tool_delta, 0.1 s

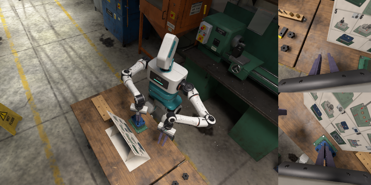R 47 1271 838, 1 100 0, -96 1 27, 6. L 224 1310 648, -18 94 -30, -85 0 52, 26. Base. Camera 2310, 3 75 66, 100 -4 0

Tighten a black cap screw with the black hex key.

R500500500500500487494 L500500500 B500500500
